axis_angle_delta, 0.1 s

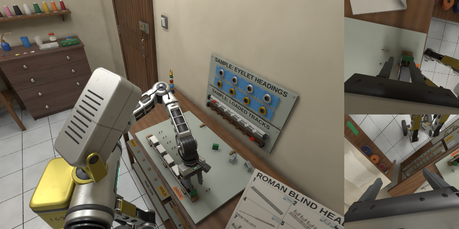R 270 -300 315, 0 0 -100, 0 100 0, 110. L 399 67 91, 14 -29 -95, -92 -39 -2, 43. Base. Camera 259 -366 862, 8 77 -64, 99 -11 -1

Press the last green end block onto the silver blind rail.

right position: 0.0 0.0 0.0
left position: 2.7 3.9 0.6; rotation: 0.49 -0.04 -0.87 7.0
base: 0.0 0.0 0.0
